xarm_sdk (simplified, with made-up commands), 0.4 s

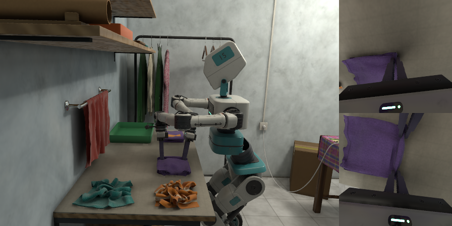R 311 111 740, 17 14 -98, 7 -99 -13, 8. L 449 113 740, -7 13 -99, 3 -99 -13, 9. Base. Camera 407 1674 1349, 0 -98 -20, -100 -1 3
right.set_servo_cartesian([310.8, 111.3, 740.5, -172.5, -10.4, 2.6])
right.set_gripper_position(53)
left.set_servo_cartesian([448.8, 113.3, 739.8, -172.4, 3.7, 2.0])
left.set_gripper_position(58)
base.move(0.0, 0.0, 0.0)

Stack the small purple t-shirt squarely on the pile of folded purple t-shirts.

right.set_servo_cartesian([311.4, 114.5, 744.8, -172.9, -10.1, 2.6])
right.set_gripper_position(29)
left.set_servo_cartesian([449.0, 118.1, 744.1, -172.8, 4.0, 2.0])
left.set_gripper_position(44)
